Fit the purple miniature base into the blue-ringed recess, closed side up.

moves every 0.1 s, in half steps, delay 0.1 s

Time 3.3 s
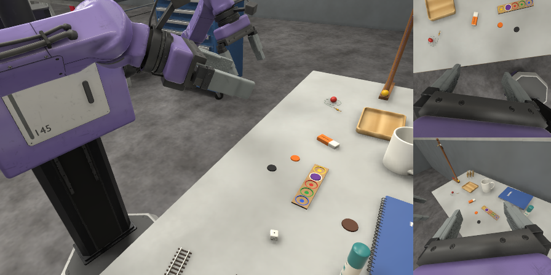C535 R510548360587544522525500403094e394530299 L526575439538590479420521443094e473581504

R499542499e499544499 Le525514497
R499548499e499548499 Le527514499
R500550500e500552500 Le528514497
R500554500e500554500 Le528514497
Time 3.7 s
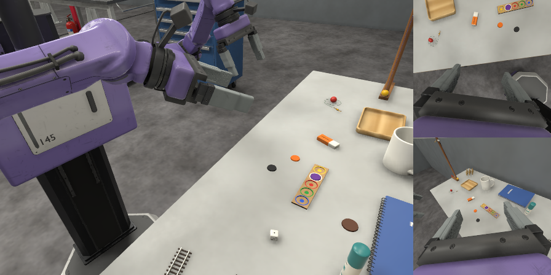C535 R510555359587544522525500403094e394537299 L525575439538590479420521443094e476584504

R500554500e500556500 Le528516494
R500556500e500556500 Le525514494
R500556500e500556500 Le524516493
R500554500e500554500 Le524514493
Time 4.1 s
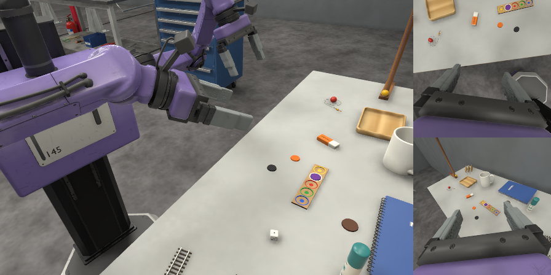C535 R510564359587544522525500403094e394546299 L525575439538590479420521443094e481586503

R500550500e500552500 Le523514492
R500546500e500548500 Le518512493
R500542500e500544500 Le514512494
R499538501e500538500 Le511510494
